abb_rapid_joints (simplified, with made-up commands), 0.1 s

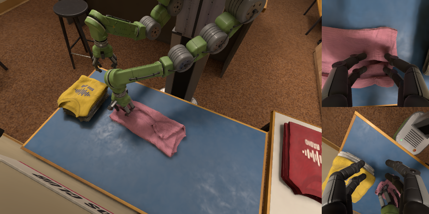R joints 25 -43 89 75 107 161 -42, 377 -345 969, 4 -6 -100, -58 81 -7, 47, tips 18 -32 147, 18 32 147, -18 32 147, -18 -31 147. L joints -41 36 20 39 141 116 -95, 508 -175 846, 0 0 -100, -12 -99 0, 39, tips 19 28 147, 18 -28 146, -18 -28 147, -18 27 147. Torso joints 724. Base. Camera 861 155 1615, -50 -17 -85, -41 91 6
T_ROB_R: MoveAbsJ [24.8,-42.5,88.6,74.9,106.6,160.5,-42.4], v10, fine, tool0;
T_ROB_R: g_MoveTo 47.2;
T_ROB_R: Set_thumb [18.3,-31.6,146.8];
T_ROB_R: Set_index [18.4,31.7,146.7];
T_ROB_R: Set_middle [-18.4,31.5,146.7];
T_ROB_R: Set_ring [-18.4,-31.4,147.1];
T_ROB_L: MoveAbsJ [-41.0,35.7,20.2,39.0,141.4,116.2,-94.6], v10, fine, tool0;
T_ROB_L: g_MoveTo 39.4;
T_ROB_L: Set_thumb [18.8,27.7,146.9];
T_ROB_L: Set_index [18.4,-27.7,146.3];
T_ROB_L: Set_middle [-18.4,-28.2,146.7];
T_ROB_L: Set_ring [-18.4,27.4,146.7];
Set_torso [723.8];
Set_base [0.0,0.0,0.0];

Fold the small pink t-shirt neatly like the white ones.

T_ROB_R: g_MoveTo 47.1;
T_ROB_R: Set_thumb [18.3,-31.7,146.8];
T_ROB_R: Set_index [18.4,31.5,146.7];
T_ROB_R: Set_middle [-18.4,31.3,146.7];
T_ROB_R: Set_ring [-18.4,-31.6,147.1];
T_ROB_L: MoveAbsJ [-41.1,35.7,20.0,39.0,141.2,115.9,-94.3], v20, fine, tool0;
T_ROB_L: g_MoveTo 39.5;
T_ROB_L: Set_thumb [18.8,27.5,146.1];
T_ROB_L: Set_index [18.4,-27.2,146.8];
T_ROB_L: Set_middle [-18.4,-27.8,147.0];
T_ROB_L: Set_ring [-18.4,27.5,146.7];
Set_base [-0.2,-0.1,0.0];
